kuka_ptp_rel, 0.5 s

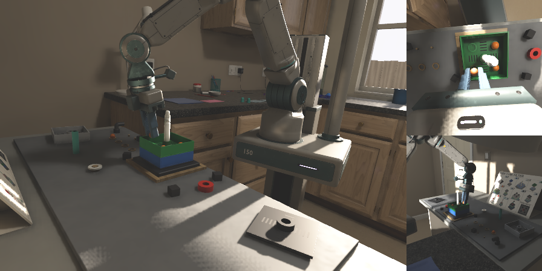R joints 12 33 -23 100 9 62 -24, 466 -238 109, -22 6 -97, 24 97 1, 18. Torso joints 475. Camera 965 258 295, -81 -53 -26, -56 83 7

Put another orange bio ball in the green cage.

PTP_REL {A1 0.40, A2 1.67, A3 0.52, A4 1.02, A5 0.58, A6 -2.83, A7 -0.31}
GRIP(13.8)
